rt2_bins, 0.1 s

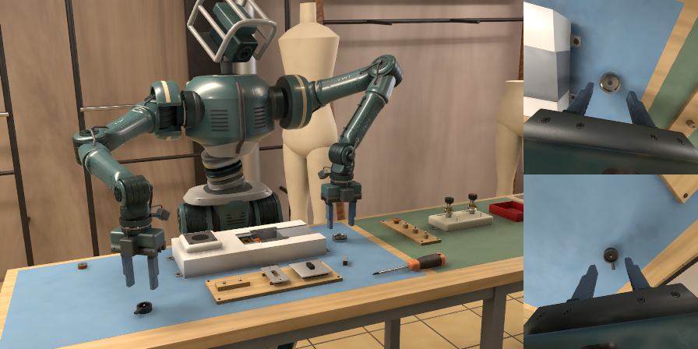R 558 -373 70, 1 1 -100, 62 78 1, 50. L 344 234 55, -1 -1 -100, 1 100 -1, 60. Base. Camera 1665 -469 556, -92 32 -23, 34 94 -3

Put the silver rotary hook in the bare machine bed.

0 128 128 128 128 128 128 140 128 128 121 128 128 128 127 128 128 128
